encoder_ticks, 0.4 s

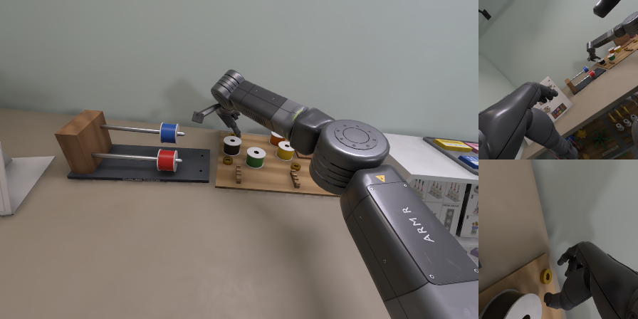R joints 119 21 -102 43 65 -63 14, 811 -302 840, 5 -50 -86, 99 11 0, 38, tips 15 10 125, 15 83 126, 6 43 74, -10 40 66, -21 39 59. L joints 150 108 -37 128 136 -97 22, 200 331 1066, 45 -21 -87, -79 37 -50, 96, tips 15 12 123, 21 -106 124, 4 -106 125, -13 -107 122, -28 -104 102. Torso joints 98. Base. Head -24 20. Camera 241 -37 1172, 71 -39 -59, -39 -91 13
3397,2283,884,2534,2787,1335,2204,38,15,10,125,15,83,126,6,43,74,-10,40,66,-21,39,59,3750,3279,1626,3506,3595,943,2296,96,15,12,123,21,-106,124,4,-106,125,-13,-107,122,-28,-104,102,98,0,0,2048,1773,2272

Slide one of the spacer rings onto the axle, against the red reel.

3379,2287,882,2545,2772,1347,2225,16,15,25,125,15,67,126,6,43,74,-10,40,66,-21,39,58,3750,3279,1626,3505,3596,943,2296,96,15,12,123,21,-106,124,4,-106,125,-13,-107,122,-28,-104,102,98,0,0,2048,1774,2272
